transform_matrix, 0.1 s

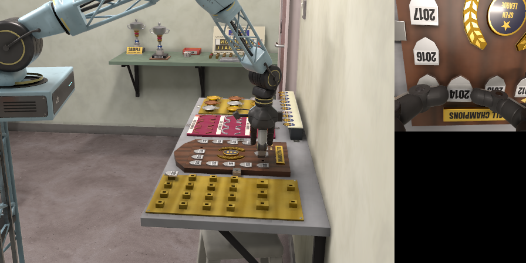R 799 222 45, 0 7 -100, 19 98 7, 29, tips 0 -28 158, 30 103 172, 0 24 160, -30 103 173. Base. Camera 469 -1408 651, 6 95 -30, 100 -7 0
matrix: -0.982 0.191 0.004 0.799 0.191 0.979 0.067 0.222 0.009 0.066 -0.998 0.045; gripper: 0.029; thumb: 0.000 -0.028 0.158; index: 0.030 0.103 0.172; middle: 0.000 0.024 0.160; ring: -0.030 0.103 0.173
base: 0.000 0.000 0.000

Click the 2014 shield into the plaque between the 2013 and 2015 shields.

matrix: -0.982 0.190 0.012 0.809 0.191 0.979 0.071 0.228 0.002 0.072 -0.997 0.035; gripper: 0.014; thumb: 0.000 -0.025 0.157; index: 0.030 0.102 0.173; middle: 0.000 0.019 0.159; ring: -0.030 0.102 0.173
